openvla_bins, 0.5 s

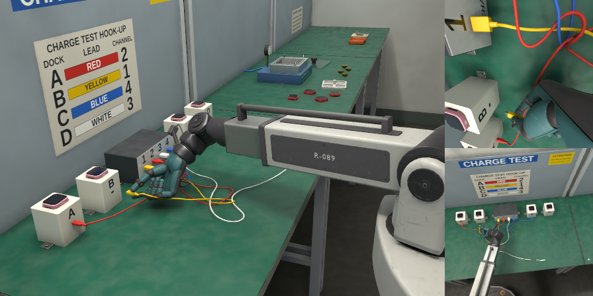R -215 103 1115, -86 28 -43, 9 91 41, 0, tips 16 46 121, 16 64 122, 6 33 72, -8 29 64, -17 31 57. Base. Camera 590, -3 -92 -40

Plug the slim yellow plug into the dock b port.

110 131 137 133 136 125 1 128 128 128 129 128 128 128 128 128 128 128 128 128 128 128 128 128 128
